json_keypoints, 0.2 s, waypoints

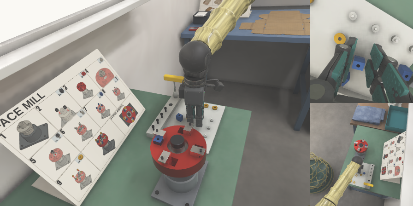R 730 -78 42, 1 0 -100, 0 100 0, 26. Base. Camera 658 434 522, 30 -73 -61, -95 -28 -14
{"arm": {"points": [729.3, -77.8, 162.1, 730.0, -101.6, 42.2, 730.1, -55.1, 42.0]}, "base": [0.0, 0.0, 0.000]}

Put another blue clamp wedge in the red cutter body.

{"arm": {"points": [728.6, -78.4, 161.9, 729.3, -89.1, 41.9, 729.3, -68.6, 41.9]}}
